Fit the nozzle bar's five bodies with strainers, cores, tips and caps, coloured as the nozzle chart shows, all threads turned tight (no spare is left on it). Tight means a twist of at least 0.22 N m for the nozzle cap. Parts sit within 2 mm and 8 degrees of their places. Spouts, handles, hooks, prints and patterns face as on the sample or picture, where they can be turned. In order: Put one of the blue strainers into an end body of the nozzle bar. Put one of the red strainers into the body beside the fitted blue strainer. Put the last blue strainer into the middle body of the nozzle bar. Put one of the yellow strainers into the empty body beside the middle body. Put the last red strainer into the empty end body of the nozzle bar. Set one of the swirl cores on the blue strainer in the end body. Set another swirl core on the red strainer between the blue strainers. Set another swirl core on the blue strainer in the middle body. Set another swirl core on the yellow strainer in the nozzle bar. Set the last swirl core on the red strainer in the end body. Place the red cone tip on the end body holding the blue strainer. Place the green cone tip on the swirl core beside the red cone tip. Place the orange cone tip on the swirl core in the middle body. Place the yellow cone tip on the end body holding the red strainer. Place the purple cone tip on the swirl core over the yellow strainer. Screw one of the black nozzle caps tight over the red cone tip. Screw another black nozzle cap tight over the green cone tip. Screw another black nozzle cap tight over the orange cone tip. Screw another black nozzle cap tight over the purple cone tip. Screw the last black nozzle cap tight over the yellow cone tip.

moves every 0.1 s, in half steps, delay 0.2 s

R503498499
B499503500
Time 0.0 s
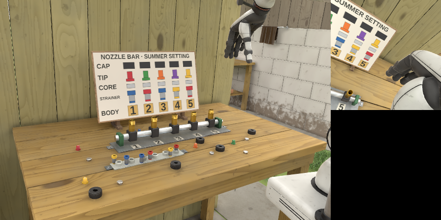C517 R576531553500600500472500596136t521485675i530648677m506649678r482650673l460647646e652488442

B495512500
B490524500
B486535500
R497500497 B483544500
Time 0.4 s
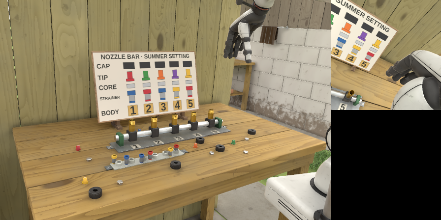C517 R574531551499600500472500596136t521485675i530648677m506649678r482650673l460647646e651488441

B480551500
B478556500
B477558500
B477558500
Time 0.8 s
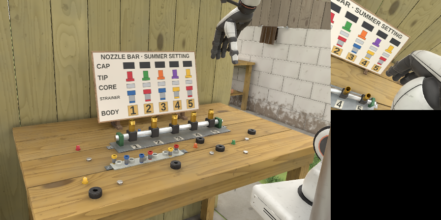C517 R554531535499600500472500596136t521485675i530648677m506649678r482650673l460647646e630488424

B477556500
B479552500
B482544500
B486535499
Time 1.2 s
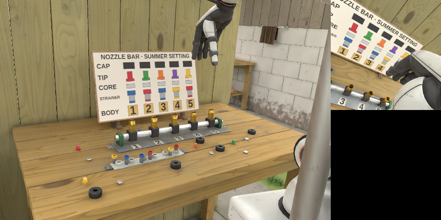C517 R533531518500600500472500596136t521485675i530648677m506649678r482650673l460647646e609488407

B491525499
B495513500
hold
hold
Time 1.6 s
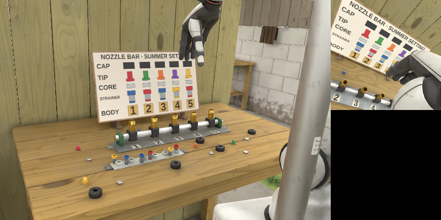C517 R523531510500600500472500596136t521484675i530648677m506649678r482650673l460647646e600488400

hold
hold
hold
hold
